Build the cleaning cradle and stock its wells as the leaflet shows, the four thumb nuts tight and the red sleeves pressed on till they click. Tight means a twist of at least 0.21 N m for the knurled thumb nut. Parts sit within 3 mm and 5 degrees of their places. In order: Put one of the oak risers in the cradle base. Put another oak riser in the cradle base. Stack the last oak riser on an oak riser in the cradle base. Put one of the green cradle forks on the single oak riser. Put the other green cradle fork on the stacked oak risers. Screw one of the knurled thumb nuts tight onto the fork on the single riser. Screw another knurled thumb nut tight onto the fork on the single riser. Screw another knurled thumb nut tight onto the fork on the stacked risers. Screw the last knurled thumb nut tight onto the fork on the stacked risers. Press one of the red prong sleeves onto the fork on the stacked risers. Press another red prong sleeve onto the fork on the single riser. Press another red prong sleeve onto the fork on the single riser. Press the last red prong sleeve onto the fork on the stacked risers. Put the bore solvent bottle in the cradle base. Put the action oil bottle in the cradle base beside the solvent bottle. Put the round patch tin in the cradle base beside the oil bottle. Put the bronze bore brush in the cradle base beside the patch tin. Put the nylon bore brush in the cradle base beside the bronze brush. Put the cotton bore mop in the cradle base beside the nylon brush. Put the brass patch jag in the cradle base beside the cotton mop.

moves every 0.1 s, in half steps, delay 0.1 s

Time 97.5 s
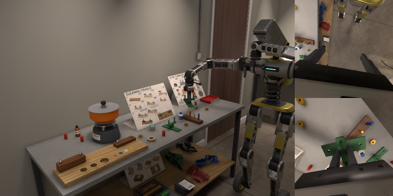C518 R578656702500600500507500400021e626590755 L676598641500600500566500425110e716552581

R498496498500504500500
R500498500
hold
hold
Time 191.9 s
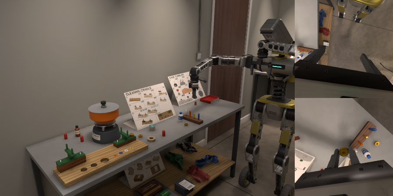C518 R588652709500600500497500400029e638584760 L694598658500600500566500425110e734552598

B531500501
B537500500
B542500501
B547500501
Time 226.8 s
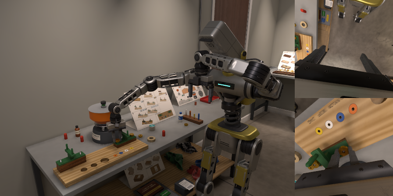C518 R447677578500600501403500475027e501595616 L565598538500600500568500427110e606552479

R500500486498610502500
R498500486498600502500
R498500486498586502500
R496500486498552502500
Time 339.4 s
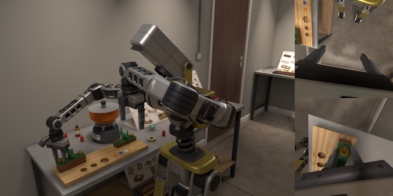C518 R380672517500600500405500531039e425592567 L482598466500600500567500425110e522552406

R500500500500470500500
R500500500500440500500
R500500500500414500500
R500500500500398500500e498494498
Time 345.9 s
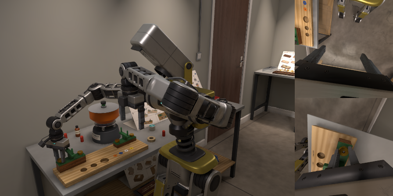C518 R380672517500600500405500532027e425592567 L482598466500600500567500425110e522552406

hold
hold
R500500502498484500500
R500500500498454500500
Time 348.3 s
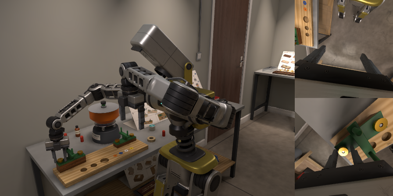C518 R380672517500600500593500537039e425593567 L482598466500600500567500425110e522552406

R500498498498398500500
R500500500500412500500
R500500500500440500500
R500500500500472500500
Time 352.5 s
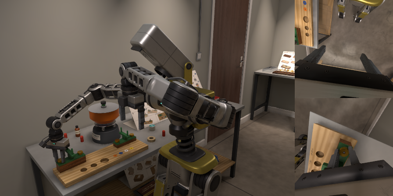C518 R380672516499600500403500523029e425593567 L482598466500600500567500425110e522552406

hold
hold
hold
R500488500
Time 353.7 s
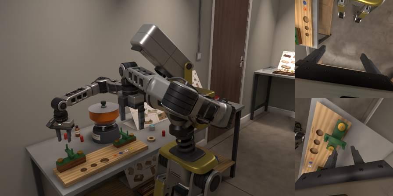C518 R386646535494599514401493508043e434586583 L482598466500600500567500425110e522552406

R522450574520484501500
R519458562518486501500
R515464550514488500500
R511472537510490499500
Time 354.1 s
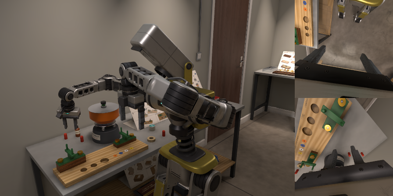C518 R390636549490596526401491496043e441585591 L482598466500600500567500425110e522552406

R508482525508494499500
R504492516
hold
hold
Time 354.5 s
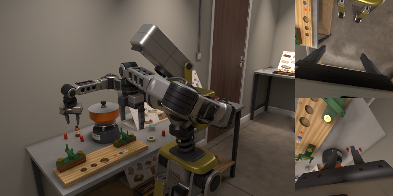C518 R391634553489595529401491493043e442585592 L482598466500600500567500425110e522552406

hold
B504500500
B516500501
R498500498 B532500501
B542500501
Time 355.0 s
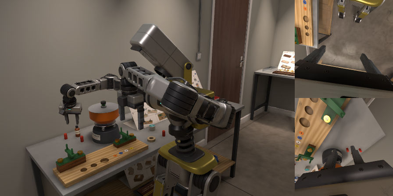C518 R389634551489595528401491493043e440585591 L481598465500600500567500425110e520552404

B540500501
B528500501
B512500500
hold
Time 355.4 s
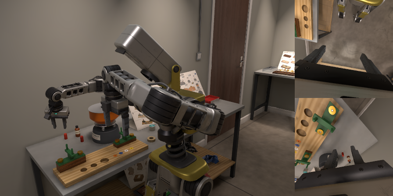C518 R376634539490595529401492492043e428585579 L467598452500600501567500426110e508552394

hold
hold
hold
hold
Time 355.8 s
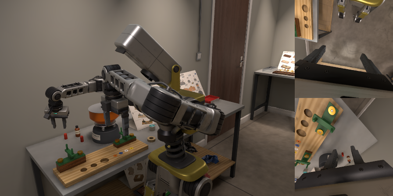C518 R376634539489595529401491492043e428585579 L468598453500600500567500426110e508552394

hold
R500502500 L500502500
R500512500e500512500 L500512500e500512500
R500528500e500528500 L500528500e500528500
R500542500e500540500 L500542500e500540500
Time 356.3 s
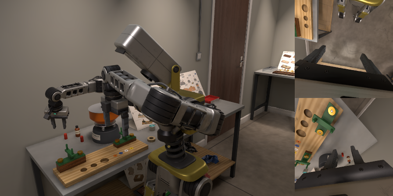C518 R376635539489595529401491492043e428586579 L468599453500600500567500426110e508553393

R500548500e500542500 L500548500e500546498
R500550500e500542500 L500550500e498546498
R500544500e500540500 L500544500e500542500
R500528500e500540500 L500530500e502536502
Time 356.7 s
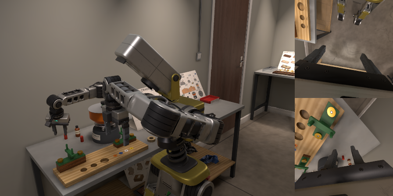C518 R376645539490595529401491492043e428595579 L468609453500600500567500426110e508563393

R500512500e500526500 L500512500
hold
R500500500
hold
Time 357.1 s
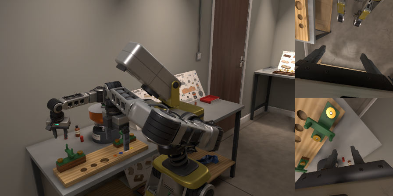C518 R376649539489595528401491492043e428601579 L468613453500600500567500426110e508567394

hold
R495508519502498500500
R488514542506496501500
R479522568508492501500
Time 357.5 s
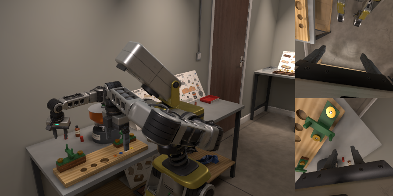C518 R376650541489595529401491492043e428601580 L468613453500600500567500426110e508567394

R473526585510490501500
R469530597512490500500
R468530601514490500500
R468532601514488500500e518504514 Le500500500
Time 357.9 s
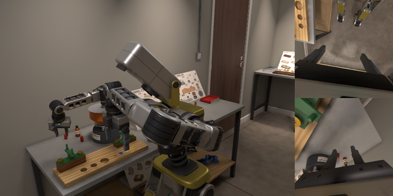C518 R370655558487593535402492485043e433600584 L468613453500600500567500426110e508567393

R469532599514488500500
R469530599514488500500
R468530601514490500500
R468530601514490500500
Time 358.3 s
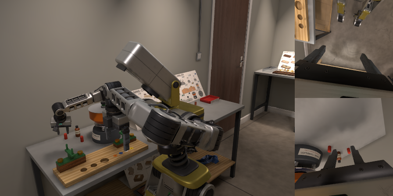C518 R363662580484588544403495475043e436601586 L468613453500600500567500426110e508567393

R467532597514488500500
R470530589512490500500
R475528580512492500500
R480532561508494501500
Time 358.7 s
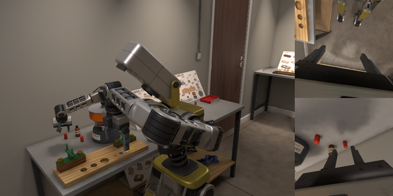C518 R356669602481584551405498468043e434601585 L468613453500600500567500426110e508567393

R483534541506494501500
R489528522
R495520509
R500512502500500500500
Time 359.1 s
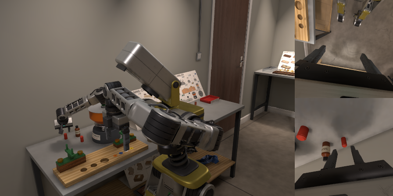C518 R352675612479581555407500464043e430602582 L468613453500600500567500426110e508567393

hold
hold
hold
R495512507
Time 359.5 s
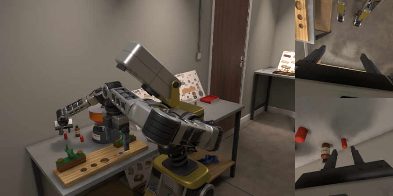C518 R352677612479581555407500464043e430602581 L468613453500600500567500426110e508567393

R492526515
R489536522
R489538526
R491532521
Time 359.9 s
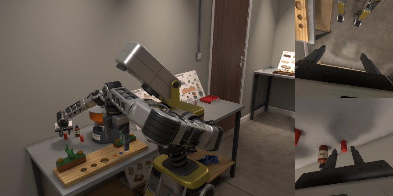C518 R351683616479581555407500464043e426604578 L468613453500600500567500426110e508567394

R494524515
R495516511
R495510509
R497506505
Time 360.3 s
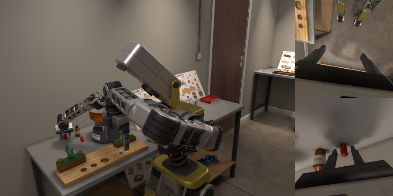C518 R349688620479581555407500464043e422609572 L468613453500600500567500426110e508567393

R500502502
hold
R500500500500500500460
R500500500500500500460
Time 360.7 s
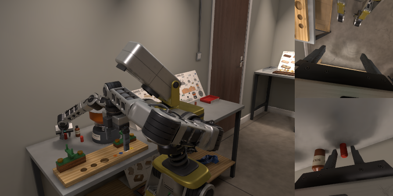C518 R349688620479581555407500464041e421609572 L468613453500600500567500426110e508567393

R500500500500500500474
hold
hold
hold
R500480498
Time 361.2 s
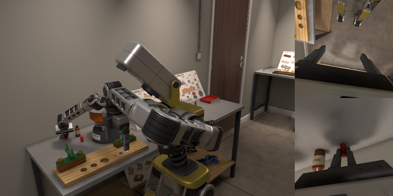C518 R349688620479581555407500464017e422609572 L468613453500600500567500426110e508567393

R501460494
R506446471500502500500
R506442445500504498500
R507452420500504500500
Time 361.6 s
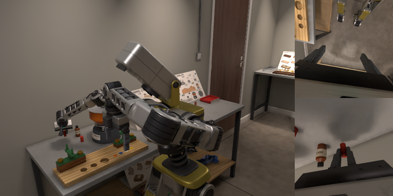C518 R350679615479581555407500465017e425605577 L468613453500600500567500426110e508567394

R511464404500504500500
R512472395502504500500
R511478393500506500500
R511482391500506498500
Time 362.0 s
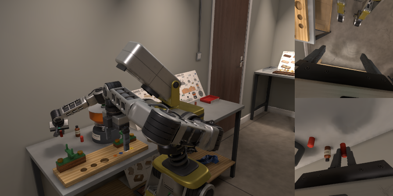C518 R352671594480581556406500467017e429602580 L468613453500600500567500426110e508567394

R513482393500506498500
R513482393
R513480393500504500500
R511480393500506500500e464500463
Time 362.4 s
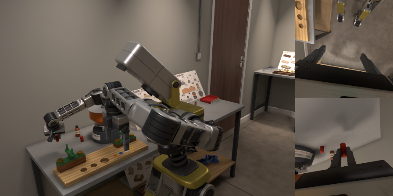C518 R356666568483581556404500471017e424603575 L468613453500600500567500426110e508567394

R511480393500506498500e462496457
R512482395500506498500e461496453
R512480395e462498447
R512478395500504500500e464498442
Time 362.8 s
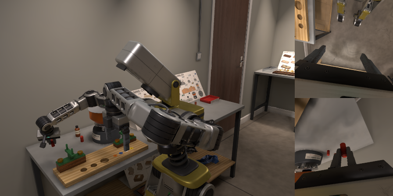C518 R358662548485581557403500475017e418602567 L468613453500600500567500426110e508567393

R512480395500506500500e465496436
R511482404
R510484414500504500500
R508488428
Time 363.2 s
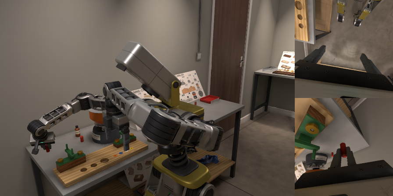C518 R361657524487581557402500478017e409602551 L468613453500600500567500426110e508567394

R506490443500502500500
R505494461
R503496475
R501498490
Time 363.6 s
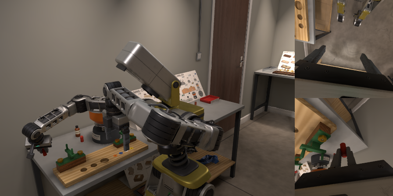C518 R362656515488581558402500479017e407602544 L468613453500600500567500426110e508567394

hold
R500500500
hold
R500498500 L500498500
R500490500e500486498 L500490500e500490500
R500474500e500470498 L500474500e500474500
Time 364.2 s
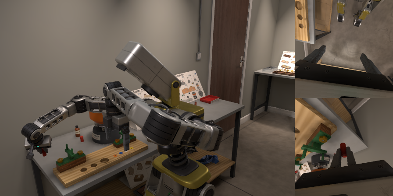C518 R362656514488581558402500479017e407602543 L468613453500600500567500426110e508567394

R500458500e500460500 L500458500e500460500
R500450500e500456500 L500450500e500454502
R500450500e500456500 L500450500e500454502
R500458500e500458500 L500458500e500458500
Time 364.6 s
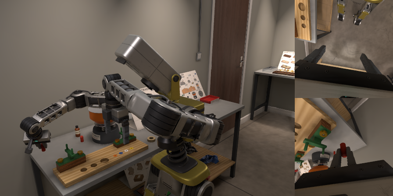C518 R362646514488581558402500479017e407591543 L468603453500600500567500426110e508557394

R500470500e500462498 L500470500e498464498
R500488500500502500500e500478498 Le498480498
R500498500
hold
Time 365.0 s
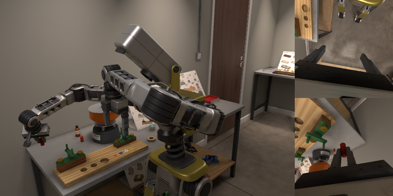C518 R362641514488581557402500480017e407586543 L468598453500600500567500426110e508552393

hold
hold
B498500500
B490500500
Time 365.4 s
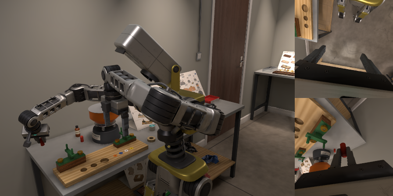C518 R362641514488581558402500480017e407586543 L468598453500600500567500426110e508552394

B476500500
B461500500
B451500500
B449500501
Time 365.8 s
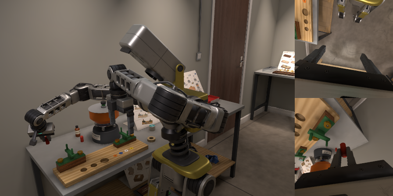C518 R369641520488581558402500480017e414586549 L474598459500600501567500426110e515552400

B454500501
B466500500
B482500500
hold
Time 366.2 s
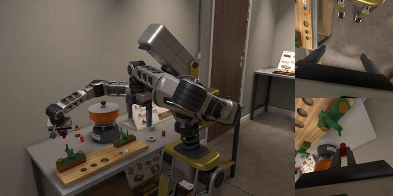C518 R385640534488581557402499480017e430586563 L491598474500600500567500426110e531552414

hold
hold
hold
hold
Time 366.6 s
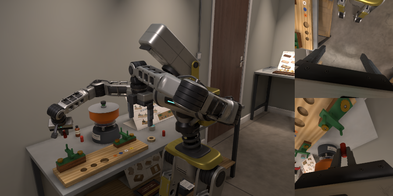C518 R385641534488581558402500480017e429586563 L490598473500600500567500426110e531552414

hold
R500502500
R500512500
R500522500
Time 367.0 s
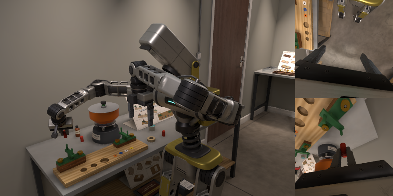C518 R385641534488581558402500480017e429587563 L490598473500600500567500426110e531552414

R500524498
R500518498
hold
R500502502
